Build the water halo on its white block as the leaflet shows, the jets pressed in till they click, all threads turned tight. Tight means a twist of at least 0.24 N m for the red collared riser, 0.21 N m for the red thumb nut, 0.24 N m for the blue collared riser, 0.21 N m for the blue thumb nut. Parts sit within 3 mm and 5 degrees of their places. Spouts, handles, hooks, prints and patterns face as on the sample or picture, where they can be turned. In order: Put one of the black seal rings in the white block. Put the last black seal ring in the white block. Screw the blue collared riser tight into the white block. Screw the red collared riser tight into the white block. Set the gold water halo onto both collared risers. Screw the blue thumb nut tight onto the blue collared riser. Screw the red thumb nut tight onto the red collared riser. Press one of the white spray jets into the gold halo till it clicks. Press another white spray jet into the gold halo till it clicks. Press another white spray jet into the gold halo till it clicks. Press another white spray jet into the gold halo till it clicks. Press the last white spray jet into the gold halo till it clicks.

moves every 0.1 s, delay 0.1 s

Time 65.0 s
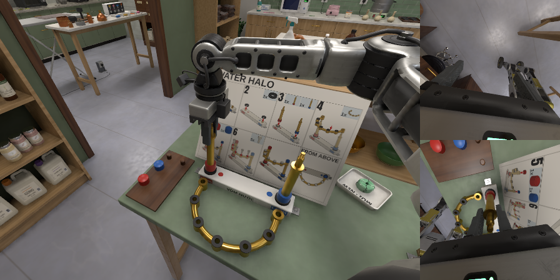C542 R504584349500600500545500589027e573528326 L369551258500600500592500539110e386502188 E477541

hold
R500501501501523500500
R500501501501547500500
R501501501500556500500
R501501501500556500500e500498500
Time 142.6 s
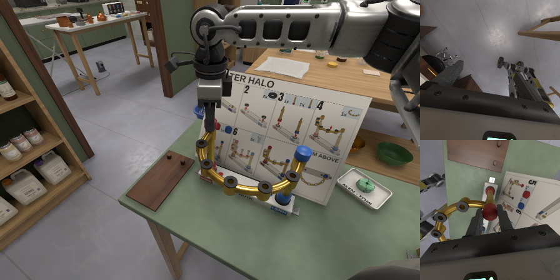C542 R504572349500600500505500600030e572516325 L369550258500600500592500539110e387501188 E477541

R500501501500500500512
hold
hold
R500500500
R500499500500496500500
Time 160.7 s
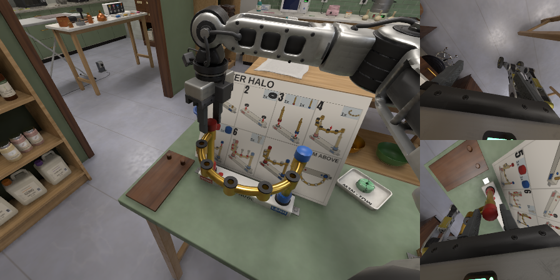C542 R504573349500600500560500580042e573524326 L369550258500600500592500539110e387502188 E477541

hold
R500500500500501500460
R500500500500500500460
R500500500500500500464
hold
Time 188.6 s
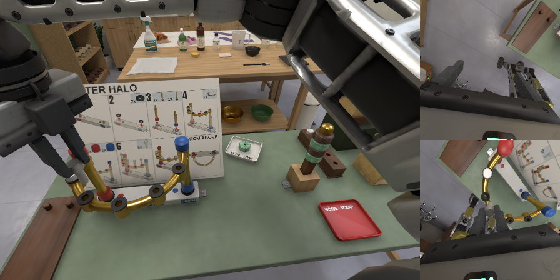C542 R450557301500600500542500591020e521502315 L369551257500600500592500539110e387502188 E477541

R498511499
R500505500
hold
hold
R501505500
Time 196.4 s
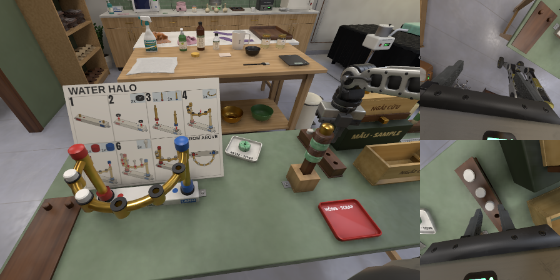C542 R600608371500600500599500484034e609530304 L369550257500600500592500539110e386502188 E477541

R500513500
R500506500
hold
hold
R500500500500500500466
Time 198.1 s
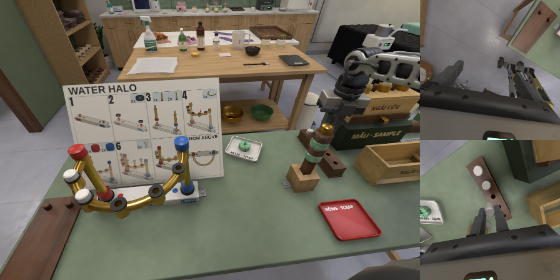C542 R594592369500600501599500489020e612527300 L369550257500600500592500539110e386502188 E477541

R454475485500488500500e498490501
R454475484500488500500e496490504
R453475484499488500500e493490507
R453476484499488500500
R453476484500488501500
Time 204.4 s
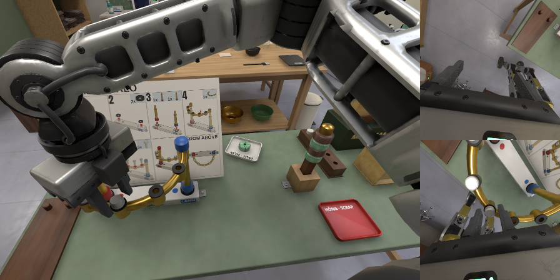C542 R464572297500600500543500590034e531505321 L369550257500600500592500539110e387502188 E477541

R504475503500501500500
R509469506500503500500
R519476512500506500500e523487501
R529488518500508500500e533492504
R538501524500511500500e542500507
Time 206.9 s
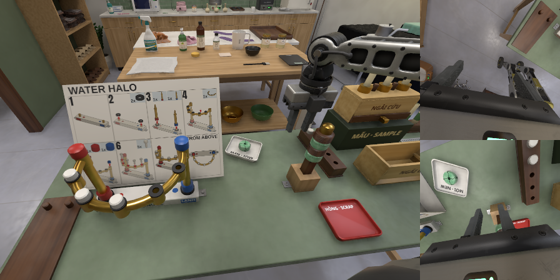C542 R569587362499600500600501504034e609523303 L369550257500600500592500539110e387502188 E477541

R546513529500513499500
R545513530501513500500
R543513529501513500500
R535515523500511500500
R524517517501508499500
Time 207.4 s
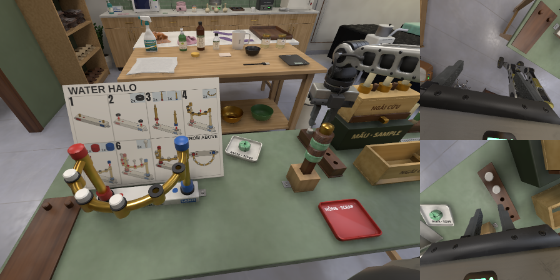C542 R595595378499600499598500478034e605526308 L369550257500600500592500539110e386502188 E477541

R512517510501504499500
R504516504
R500510501
hold
hold
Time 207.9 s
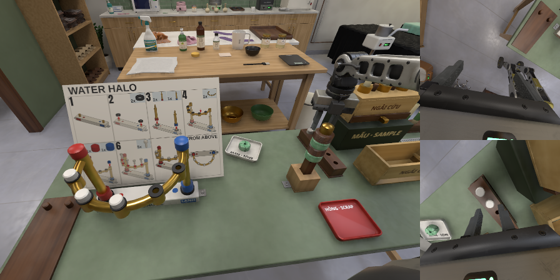C542 R599601381500600500597500475034e602529311 L369550257500600500592500539110e387502188 E477541

hold
R500505500
R500511500e497502503
R500518500e495503504
R500521500
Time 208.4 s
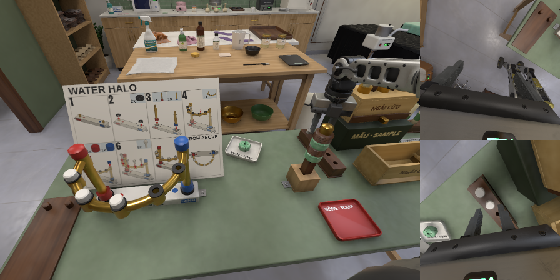C542 R599604381500600500597500475034e602530311 L369550257500600500592500539110e387502188 E477541

R501519500
R500513500
R500506500
R500502500
hold
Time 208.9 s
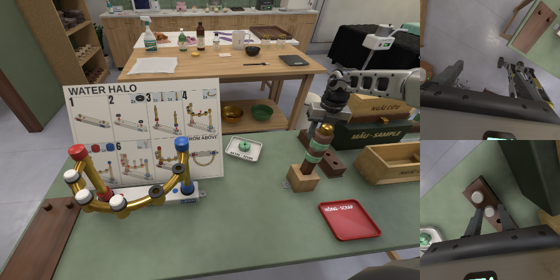C542 R599612381500600500597500475034e600532313 L369551257500600500592500539110e386502188 E477541

hold
R500500500500500500466
hold
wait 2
R500496500
R500490500
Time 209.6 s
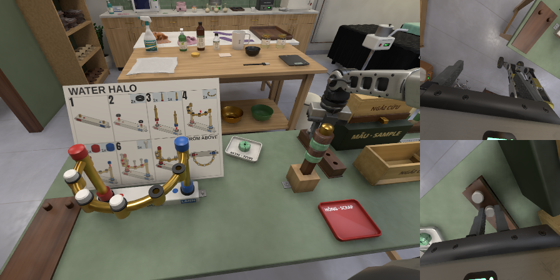C542 R599612381500600500597500475020e600533313 L369551257500600500592500539110e386502188 E477541

R500480500
R500469500
R496464497500499500500
R489468492499497500500
R478476486499494500500
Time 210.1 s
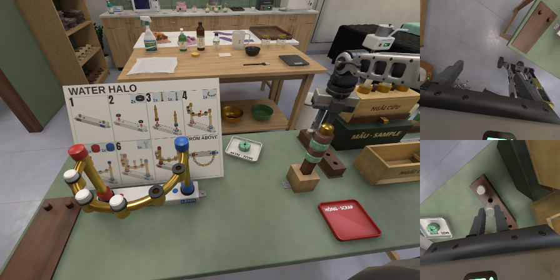C542 R598598380500600500597500476020e603528310 L369551257500600500592500539110e386502188 E477541

R467482479500490500500
R460485474500488500500
R458485471500487501500
R457486470499487501500e506496493
R456486471499487500500e501493498
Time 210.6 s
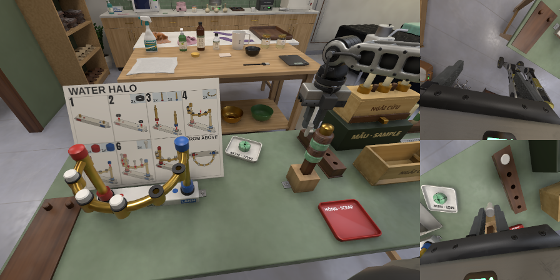C542 R579588368500600501600500496020e609525303 L369551257500600500592500539110e386502188 E477541

R455486471499487500500
R456485471499487501500
R456485471499487501500
R456486471500486500500
R456486471500486500500e488488510
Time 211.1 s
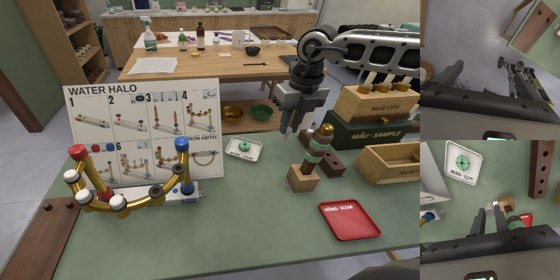C542 R552580351500600500597499523020e608521305 L369551257500600500592500539110e386502188 E477541

R456485471499487501500
R457485471499487501500
R457486471500487500500
R456486471500487500500
R456485471499487500500e470481516
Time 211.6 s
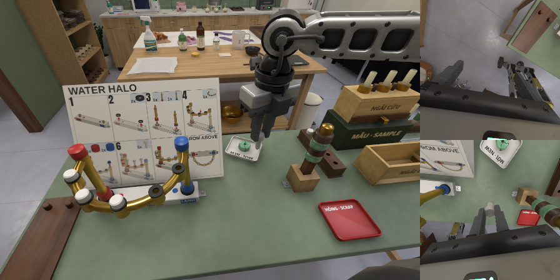C542 R529571335500600501589499546020e597514312 L369550257500600500592500539110e386502188 E477541

R456485471499487501500e467480515
R457485471500487501500e466481513
R457486471500487500500e463482512
R456485471500487500500
R456485471499487500500
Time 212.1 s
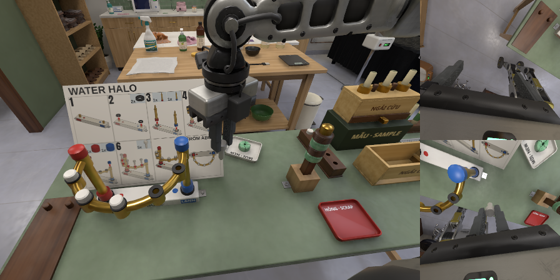C542 R505563320500600500575499566020e577503320 L369551257500600500592500539110e386502188 E477541

R457485472499487501500
R458486472500487501500e456486502
R460487473500488501500e456486498
R466492478500490500500e463491497
R475500484500492500500e472497498
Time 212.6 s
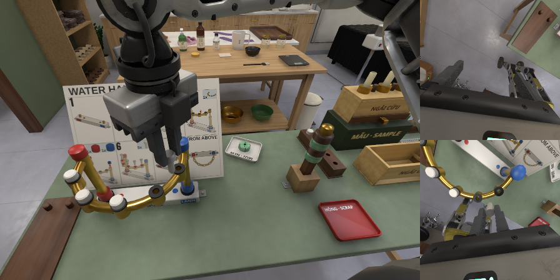C542 R485557307500600500560500580020e557498321 L369551257500600500592500539110e387502188 E477541

R485507490500495501500
R493512496
R498511499
R500506500
hold
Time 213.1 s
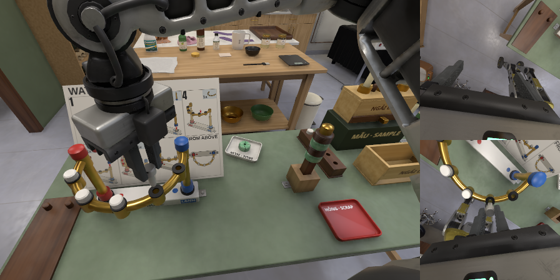C542 R479561303500600500555500584020e548498321 L369551257500600500592500539110e387502188 E477541

hold
hold
R500505500
R500509500
R500511500
R500511500
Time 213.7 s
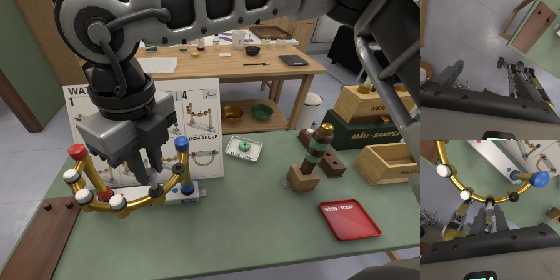C542 R479564303500600500555500584020e548499322 L369551257500600500592500539110e386502188 E477541

R500511500
R500511500
R500512500
R501513500
R501516500
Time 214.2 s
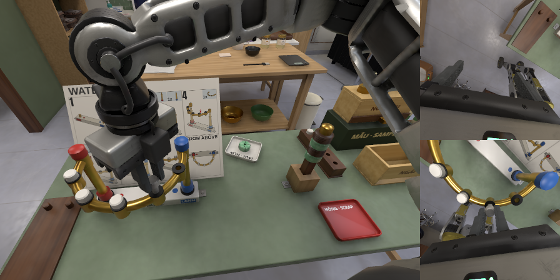C542 R479569303499600500555500584020e547502323 L369550257500600500592500539110e386502188 E477541

R500516500
R500520501
R501524501
R501522500e495507502
R501520500
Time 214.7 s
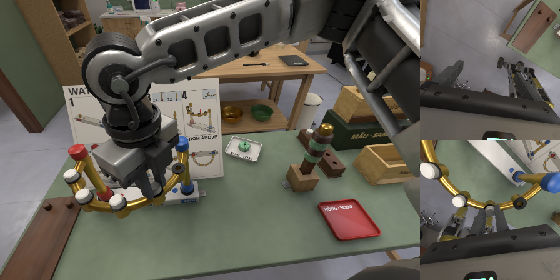C542 R479574303499600501555500584021e547504324 L369551257500600500592500539110e386502188 E477541

hold
R501518500
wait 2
R501513500
R501508500
R501503500
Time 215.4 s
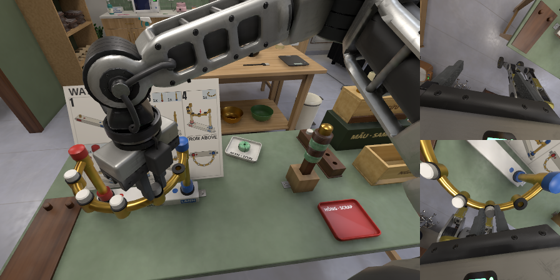C542 R479574303499600501555500584020e547504324 L369551257500600500592500539110e386502188 E477541

R501499500
hold
hold
R501499500500500499514
hold
hold
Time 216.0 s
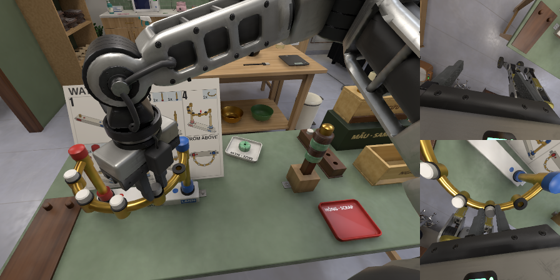C542 R479574303500600500555500584035e547504324 L369551257500600500592500539110e386502188 E477541

hold
R499499500
R500493500
R501487501
R504481504500501500500
R509481507500503500500
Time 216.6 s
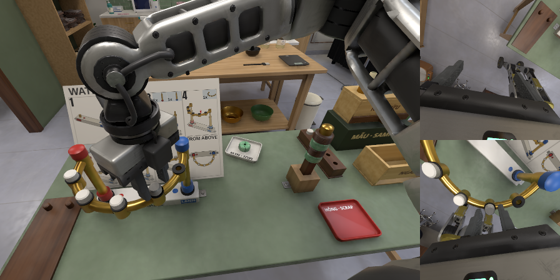C542 R479571303500600500555500584034e547503323 L369551257500600500592500539110e386502188 E477541

R519489514500507500500
R529501521500511500500e534501500
R537508528500514501500e543505499
R541511531500515501500e547510498
R543512533500515500500e547511495
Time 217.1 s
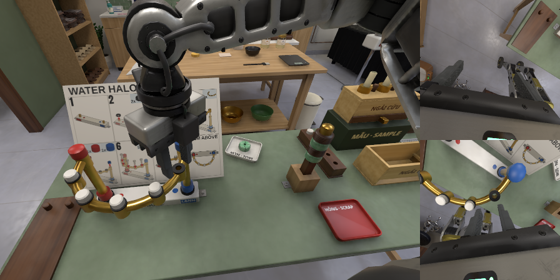C542 R491567312499600500567500574034e562502323 L369551257500600500592500539110e387502188 E477541

R544512533501516500500
R544511533501516500500
R544511533501516500500
R544512533501516500500
R543512533501515500500
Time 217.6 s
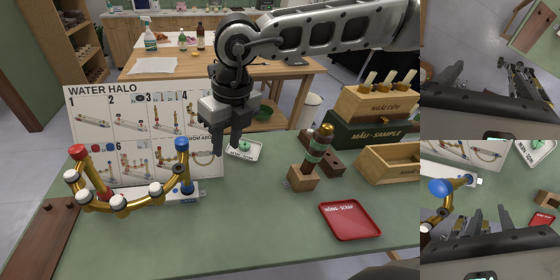C542 R517574331498600502587501549034e591512316 L369550257500600500592500539110e386502188 E477541

R543512533501515499500e528511485
R544511533501516499500e524509485
R543511533501516500500
R543511533501516500500
R544512533501516500500
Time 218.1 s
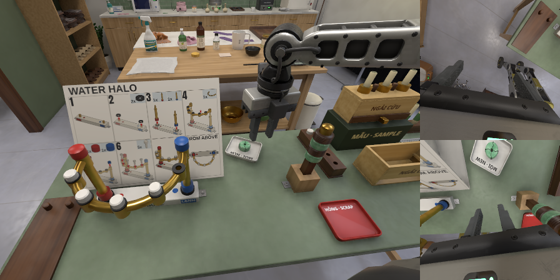C542 R539580347499600503597500524034e602517310 L369550257500600500592500539110e386502188 E477541

R544511533501516500500
R544511533501515500500
R543511533501515499500e503504498
R543512533501516499500e499501501
R543511533501516500500
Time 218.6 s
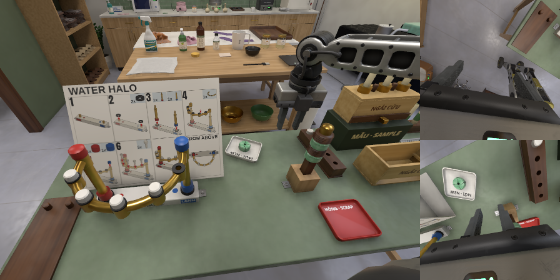C542 R565587366500600504600500492034e606522306 L369551257500600500592500539110e386502188 E477541

R543511533501516500500
R543511532501516499500
R543511532501515499500
R540511531501514500500
R532514526501512500500
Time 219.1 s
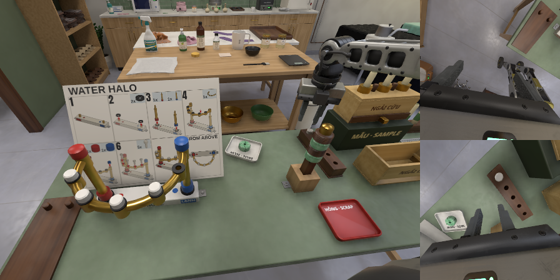C542 R589592383502600505593500464034e600525312 L369550257500600500592500539110e387502188 E477541

R523517519501509499500
R512518510501505499500
R504516504
R500509501
hold
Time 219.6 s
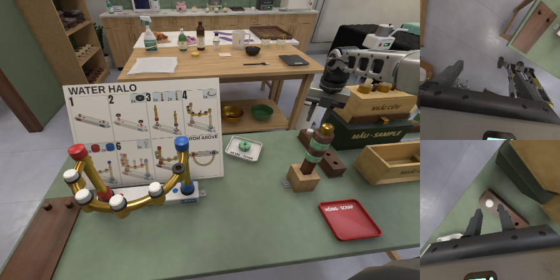C542 R598600390503600505588500453034e595530316 L369550257500600500592500539110e386502188 E477541

hold
hold
R500505501
R500511501
R500518501
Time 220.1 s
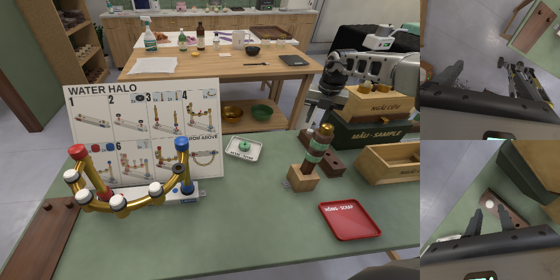C542 R597602390503600506588500453034e594530317 L369550257500600500592500539110e386502188 E477541

R500522500
R500520500
R500514500
hold
R500502500
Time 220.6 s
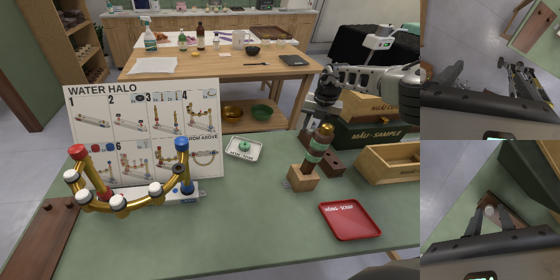C542 R597611390503600505588500453034e592535318 L369550257500600500592500539110e386502188 E477541

R500500500
hold
R500500500500500500466
hold
hold
hold
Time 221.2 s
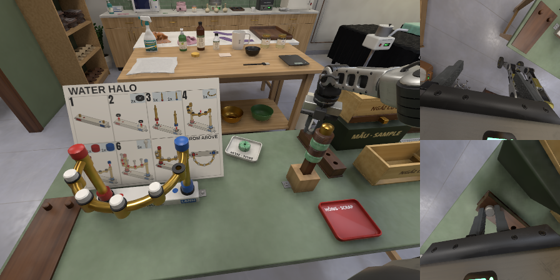C542 R597612390503600506588500453020e591536318 L369550257500600500592500539110e387502188 E477541

R500499500
R500494500
R500486500
R500473500
R499464499e507480495
R492465495500497500500e511478493
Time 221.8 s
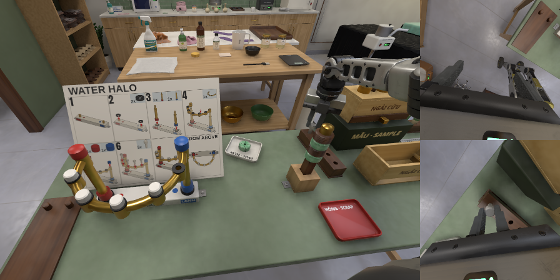C542 R597601390503600506588500453020e594530317 L369551257500600500592500539110e386502188 E477541

R484472489500494500500
R473479481499491500500
R464482475499488500500
R458484471500486500500
R456484470500485501500
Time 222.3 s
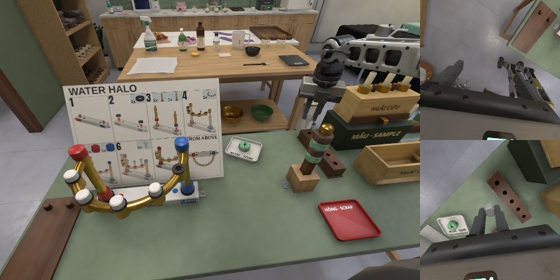C542 R584590381503600506595499468020e602524311 L369551257500600500592500539110e386502188 E477541

R456484470499485501500
R456484470499485501500
R456485470499485500500e500491498
R456484470500485500500
R456484470500485500500
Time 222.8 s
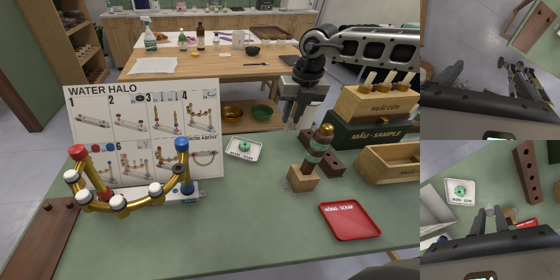C542 R561581366501600506600500495020e606520306 L369551257500600500592500539110e386502188 E477541

R457484470499485500500
R457485470499485500500
R456484471499485501500
R456484470499485501500e483485510
R457484470500485500500e479482511
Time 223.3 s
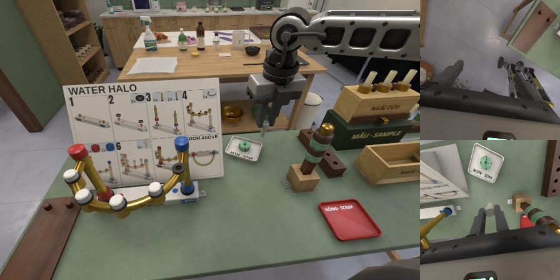C542 R535572348498600506597500526020e599514311 L369550257500600500592500539110e386502188 E477541

R457484470500485500500e476483512
R457484470499485501500e473484512
R457485471499485501500
R457485471500486500500
R457484470500486500500
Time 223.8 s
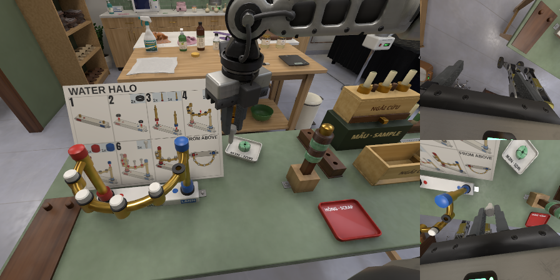C542 R514564334497600505587500549020e588507316 L369551257500600500592500539110e386502188 E477541

R457484470500485501500e463483507
R459485472500486501500e463483504
R462487474500487500500e464487503
R470495480499490500500e471493503
R480504486499493500500
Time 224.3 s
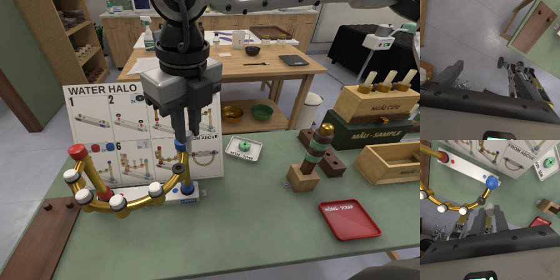C542 R491557318496600504571500570020e565497320 L369551257500600500592500539110e387502188 E477541

R490510493500496501500
R497512498
R500509500
hold
hold
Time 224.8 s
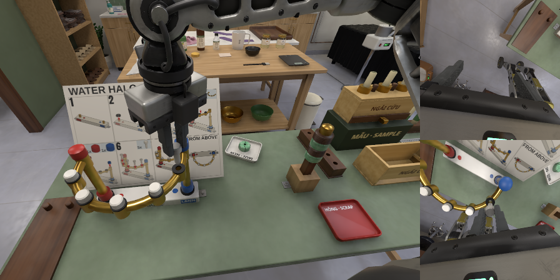C542 R488561316495600504568500573020e562499321 L369551257500600500592500539110e386502188 E477541

hold
R500504500
R500509500501500501500
R500511500
R500511500
R500511500
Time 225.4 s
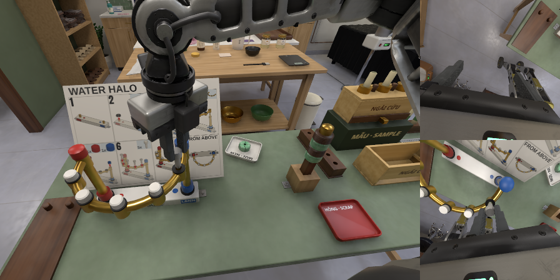C542 R488565316494600505569500573020e562500322 L369551257500600500592500539110e386502188 E477541

R500511500
R500512500
R500513500
R500515500
R500515500
